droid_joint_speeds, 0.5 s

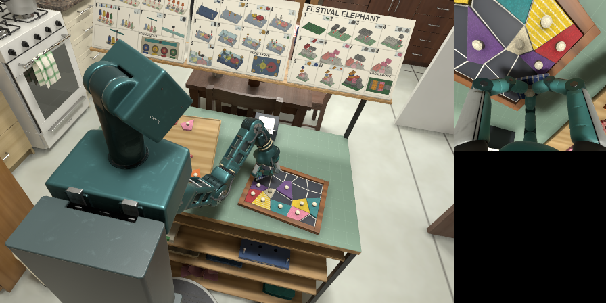R joints 25 39 89 -38 -106 -130, 505 -265 63, 0 1 -100, 4 100 1, 11, tips 0 -14 135, 11 6 136, -13 7 136. Torso joints 593. Base. Camera -291 -212 965, 70 9 -71, 20 -98 8

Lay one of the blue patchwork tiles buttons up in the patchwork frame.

[0.53, 0.17, -0.36, -0.11, -0.07, 0.40, 1.00, 0.000, 0.000, 0.000, -0.002, 0.000, 0.000, 0.000, 0.000, 0.000, 0.000, 0.000, 0.000, 0.000]
